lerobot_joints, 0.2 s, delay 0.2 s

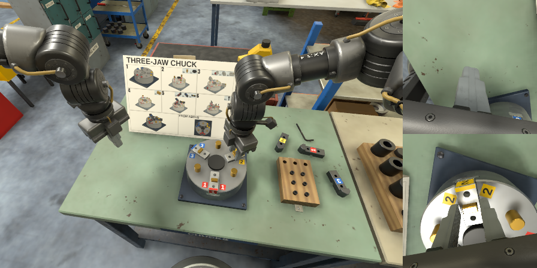R joints 97 15 -112 106 -68 1 68, 478 -114 108, 0 0 -100, -93 -37 0, 28. L joints 107 35 -115 116 -71 6 40, 476 250 172, 1 0 -100, 78 -62 0, 0. Torso joints 842. Base. Camera 126 0 651, 62 0 -78, -1 -100 0
{"right_j1.pos": 96.8, "right_j2.pos": 14.8, "right_j3.pos": -112.4, "right_j4.pos": 105.6, "right_j5.pos": -68.4, "right_j6.pos": 0.7, "right_j7.pos": 68.3, "right_grip.pos": 25, "left_j1.pos": 107.1, "left_j2.pos": 35.1, "left_j3.pos": -115.0, "left_j4.pos": 116.0, "left_j5.pos": -70.6, "left_j6.pos": 5.8, "left_j7.pos": 40.4, "left_grip.pos": 0, "t1.pos": 842.1, "forward.pos": 0.0, "left.pos": 0.0, "turn_left.pos": 0.0}

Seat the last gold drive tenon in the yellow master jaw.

{"right_j1.pos": 97.3, "right_j2.pos": 14.9, "right_j3.pos": -112.1, "right_j4.pos": 106.1, "right_j5.pos": -68.7, "right_j6.pos": 1.1, "right_j7.pos": 68.6, "right_grip.pos": 25, "left_j1.pos": 107.1, "left_j2.pos": 35.1, "left_j3.pos": -115.0, "left_j4.pos": 115.9, "left_j5.pos": -70.6, "left_j6.pos": 5.8, "left_j7.pos": 40.3, "left_grip.pos": 0, "t1.pos": 842.3, "forward.pos": -0.1, "left.pos": 0.0, "turn_left.pos": 0.0}
